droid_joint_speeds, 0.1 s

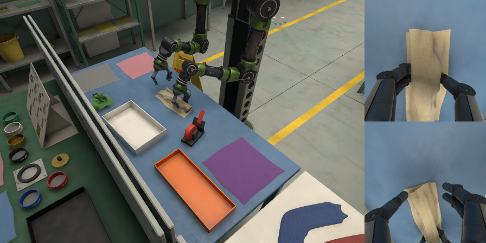R joints -16 -5 125 -13 -82 -162, 463 -139 78, 0 0 -100, -100 9 0, 68, tips 0 -43 146, 12 42 147, -12 42 147. L joints -25 -2 113 -17 -74 -155, 474 69 27, 0 0 -100, 100 0 0, 26, tips 0 22 145, 12 -21 147, -12 -21 147. Torso joints 598. Base. Camera 1062 915 944, -40 -57 -72, -80 60 -3

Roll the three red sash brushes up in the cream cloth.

[0.00, 0.00, 0.00, 0.00, 0.00, 0.00, 0.45, 0.000, 0.000, 0.000, 0.000, 0.000, 0.000, 0.000, 0.000, 0.000, -0.01, -0.01, -0.02, -0.01, 0.03, 0.02, 0.74, 0.000, 0.018, 0.001, 0.000, -0.016, 0.000, 0.000, -0.016, 0.001, 0.000, 0.000, 0.000, 0.00]
